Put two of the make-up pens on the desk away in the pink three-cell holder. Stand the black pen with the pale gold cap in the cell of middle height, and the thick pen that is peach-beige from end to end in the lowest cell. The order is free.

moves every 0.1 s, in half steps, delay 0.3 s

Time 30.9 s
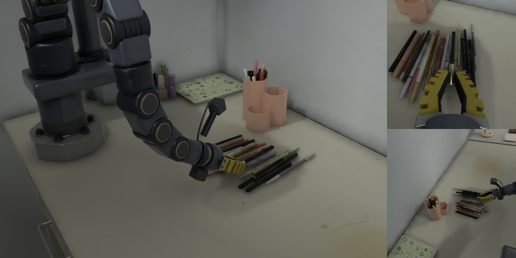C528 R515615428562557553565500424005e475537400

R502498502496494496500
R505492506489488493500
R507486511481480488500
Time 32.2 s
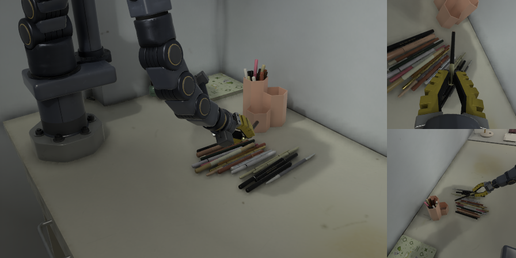C528 R521601439551564557580440496005e483522412

R513468525469454471500
R515470525471454469500e518468540
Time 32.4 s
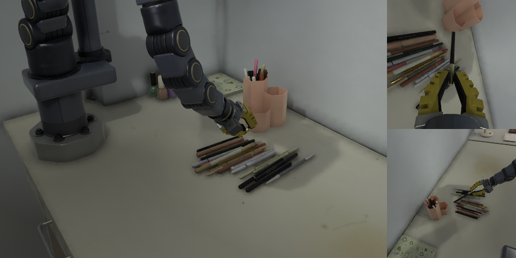C528 R523599441549565558574434512005e485519416

R515472527471452469500e518472540
R515470525473452471500
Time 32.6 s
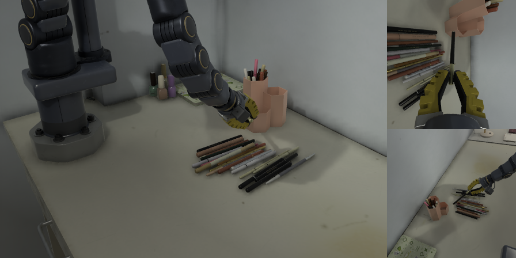C528 R524595444546567559562429532005e486515419

R515468525473452471500
R515470525473452469500
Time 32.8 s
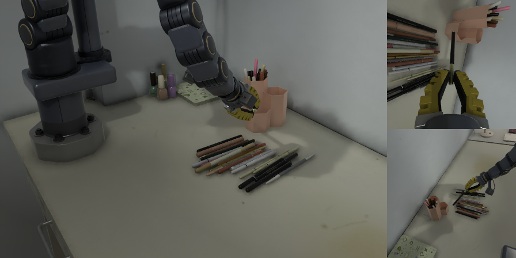C528 R526591448543568560541427554005e488512424

R514470523475452468500
R515470525477450470500
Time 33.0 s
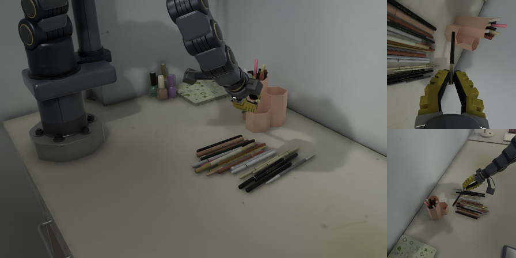C528 R528588451539569560522429567005e489508428

R515470525477452470500
R515470525477450468500
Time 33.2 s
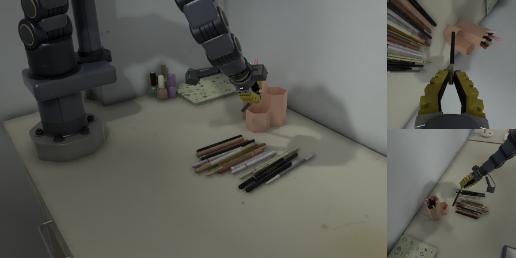C528 R529585453537570561505433574005e490506431

R515470525479450468500
R513470525481450468500
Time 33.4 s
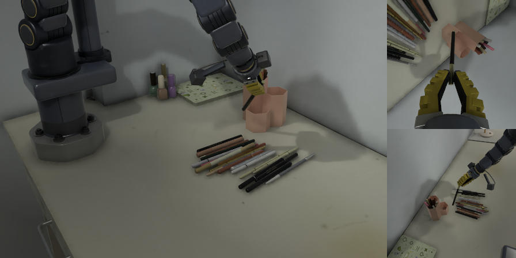C528 R531581456533572561478443579005e491503435

R513470525481450470500
R514474521483456472500
